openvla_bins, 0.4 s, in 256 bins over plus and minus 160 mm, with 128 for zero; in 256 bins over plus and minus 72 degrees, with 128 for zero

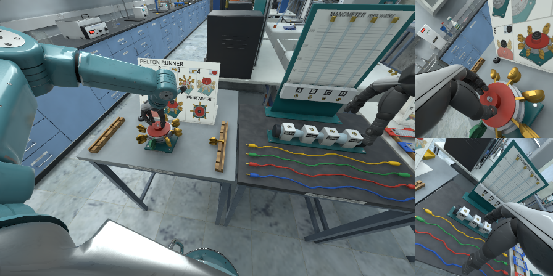R 354 -37 329, 0 68 74, 34 -69 64, 96, tips 15 -12 123, 21 106 124, 4 106 125. L -212 -64 596, -1 68 73, 90 32 -29, 38, tips 15 -20 125, 21 -73 126, 4 -73 125. Base. Camera 1365, 0 -68 -74

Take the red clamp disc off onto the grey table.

128 128 128 128 128 128 255 128 128 128 128 128 128 128 128 128 129 128 128 128 138 139 59 128 124 127 128 132 127 128 129 128 128 128 128
